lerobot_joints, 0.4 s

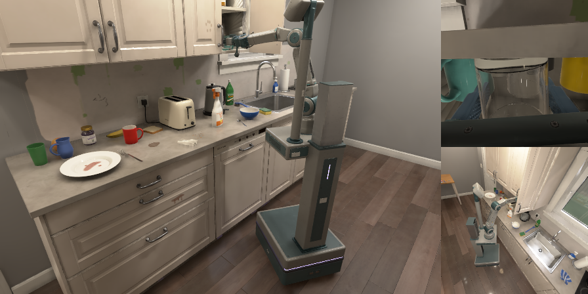R joints -33 12 5 87 67 -19 112, 639 360 1465, 93 35 -3, -35 93 -4, 77. Torso joints 574. Base. Camera -1238 863 1508, 89 -22 -40, -24 -97 -1
{"j1.pos": -32.8, "j2.pos": 11.6, "j3.pos": 5.3, "j4.pos": 87.4, "j5.pos": 66.7, "j6.pos": -18.8, "j7.pos": 111.8, "grip.pos": 70, "t1.pos": 574.4, "forward.pos": 0.0, "left.pos": 0.0, "turn_left.pos": 0.0}

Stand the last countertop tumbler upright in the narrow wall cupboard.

{"j1.pos": -32.7, "j2.pos": 11.6, "j3.pos": 5.3, "j4.pos": 87.4, "j5.pos": 66.5, "j6.pos": -18.8, "j7.pos": 112.0, "grip.pos": 83, "t1.pos": 574.4, "forward.pos": 0.0, "left.pos": 0.0, "turn_left.pos": 0.0}
